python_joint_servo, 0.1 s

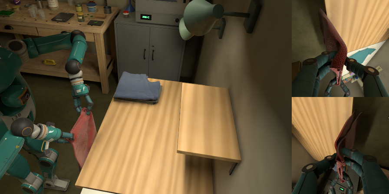R joints 47 47 -25 125 66 -85 -122, 438 -94 998, 36 49 -79, -91 -1 -41, 2, tips 0 -9 143, 12 9 146, -12 11 146. L joints 76 66 -65 125 73 -56 -106, 442 73 996, 36 -48 -80, 91 0 41, 4, tips 0 10 144, 12 -12 147, -12 -10 146. Torso joints 486. Base. Camera 865 -614 1783, -13 74 -66, 98 20 3
right.servo_j([0.824, 0.822, -0.432, 2.188, 1.157, -1.485, -2.122])
right.gripper.move(0.002)
right.move_thumb(0.000, -0.009, 0.143)
right.move_index(0.012, 0.009, 0.146)
right.move_middle(-0.012, 0.011, 0.146)
left.servo_j([1.335, 1.151, -1.128, 2.187, 1.271, -0.969, -1.841])
left.gripper.move(0.004)
left.move_thumb(0.000, 0.010, 0.144)
left.move_index(0.012, -0.012, 0.147)
left.move_middle(-0.012, -0.010, 0.146)
torso.move(0.486)
base.move(0.000, 0.000, 0.000)

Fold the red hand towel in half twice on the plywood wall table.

right.servo_j([0.848, 0.806, -0.444, 2.110, 1.170, -1.475, -2.152])
right.gripper.move(0.000)
right.move_thumb(0.000, 0.015, 0.129)
right.move_index(0.012, -0.011, 0.135)
right.move_middle(-0.012, -0.009, 0.136)
left.servo_j([1.344, 1.123, -1.135, 2.101, 1.329, -0.967, -1.914])
left.gripper.move(0.000)
left.move_thumb(0.000, 0.000, 0.139)
left.move_index(0.012, -0.002, 0.142)
left.move_middle(-0.012, -0.002, 0.142)
